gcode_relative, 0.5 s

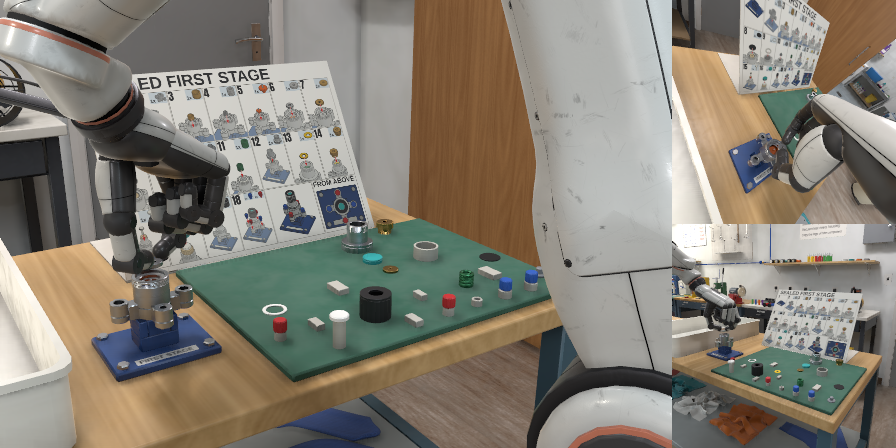R 613 45 104, 1 1 -100, 50 -87 0, 2, tips 25 49 155, 26 82 157, 9 63 92, -15 60 81, -31 59 74. Base. Camera -97 340 406, 75 -57 -32, -61 -79 0

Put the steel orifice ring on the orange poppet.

G91 G1 X7.4 Y2.5 Z-9.8 A0.0 B0.0 C0.0 S0.0
